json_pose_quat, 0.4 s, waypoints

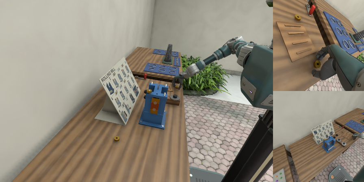R 340 -530 776, -1 -2 -100, 71 -71 0, 42, tips 15 18 124, 24 75 125, 7 75 125, -10 40 66, -22 39 59. Base. Camera 473 690 1362, 15 -86 -49, -97 -22 8
{"arm": {"position": [0.340, -0.530, 0.776], "rotation": [0.004, 0.924, 0.383, -0.009], "gripper": 0.042, "thumb": [0.015, 0.018, 0.124], "index": [0.024, 0.075, 0.125], "middle": [0.007, 0.075, 0.125], "ring": [-0.010, 0.040, 0.066], "little": [-0.022, 0.039, 0.059]}, "base": [0.000, 0.000, 0.000]}

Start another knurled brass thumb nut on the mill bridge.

{"arm": {"gripper": 0.022, "thumb": [0.015, 0.027, 0.125], "index": [0.024, 0.067, 0.125], "middle": [0.007, 0.067, 0.125], "little": [-0.021, 0.039, 0.059]}}
